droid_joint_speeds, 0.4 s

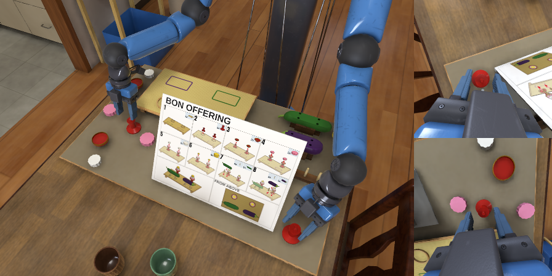R joints 21 17 78 3 -86 -21, 549 -384 826, 17 0 -99, 0 -100 0, 49. L joints 12 31 48 23 -58 -50, 686 267 804, 43 -25 -87, -50 -87 0, 49. Torso joints 726. Base. Camera 1037 199 1595, -53 -29 -80, -44 90 -3

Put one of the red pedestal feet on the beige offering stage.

[0.00, 0.00, 0.01, 0.00, 0.00, 0.00, 0.48, 0.00, 0.11, -0.39, 0.08, 0.26, -0.14, 0.48, 0.000, 0.000, 0.000, 0.000]
